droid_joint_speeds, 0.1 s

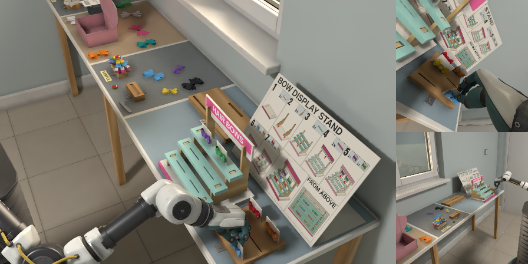R joints 28 51 89 28 -61 5, 570 -589 829, 15 -33 -93, 97 -13 20, 0, tips 15 41 125, 23 54 125, 6 54 126, -10 40 64, -21 39 57. Torso joints 207. Base. Camera 111 -1070 1735, 44 62 -64, 82 -58 0

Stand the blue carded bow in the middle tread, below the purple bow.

[-0.02, 0.05, 0.06, 0.04, -0.04, 0.04, 1.00, 0.000, 0.000, 0.000, 0.000, 0.000, 0.000, -0.004, -0.010, -0.006, 0.000, 0.000, 0.000, 0.000, 0.000, 0.000, 0.000, 0.000, 0.000, 0.00]
